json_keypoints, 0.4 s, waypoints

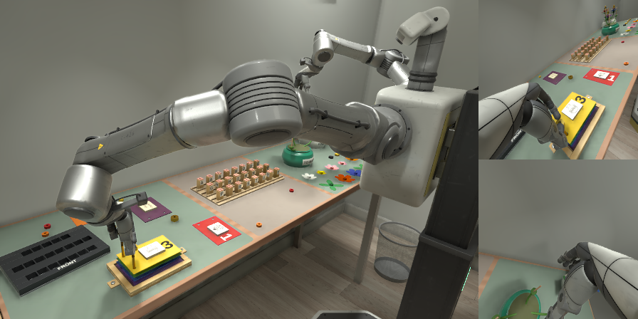R 602 -304 318, 0 0 -100, 87 -49 0, 104, tips 9 -10 133, 25 112 135, 7 113 135, -11 113 131. L 402 664 106, -12 -20 -97, -86 51 0, 2, tips 17 -37 122, 19 -64 124, 7 -48 73, -11 -45 65. Base. Camera -181 966 569, 62 -69 -36, -73 -68 5
{"right": {"points": [601.5, -303.9, 437.8, 548.0, -274.0, 317.4, 656.1, -334.1, 318.1], "thumb": [8.8, -9.9, 133.1], "index": [24.9, 112.2, 134.9], "middle": [6.5, 112.7, 135.3], "ring": [-11.4, 113.1, 131.3]}, "left": {"points": [416.6, 688.0, 222.5, 392.2, 669.3, 106.0, 411.2, 658.1, 105.9], "thumb": [17.5, -37.4, 122.3], "index": [18.8, -63.6, 124.2], "middle": [6.9, -47.8, 73.1], "ring": [-10.8, -44.5, 65.1]}, "base": [0.0, 0.0, 0.000]}

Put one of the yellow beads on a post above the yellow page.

{"right": {"points": [601.4, -304.2, 437.8, 548.0, -274.1, 317.5, 656.1, -334.2, 318.0]}, "left": {"points": [417.7, 689.4, 218.1, 394.3, 670.1, 101.6, 411.5, 660.0, 101.5], "thumb": [16.5, -41.6, 121.2], "index": [19.6, -60.4, 123.0], "middle": [6.9, -47.9, 73.0], "ring": [-10.8, -44.2, 65.9]}, "base": [-0.1, 0.2, 0.000]}
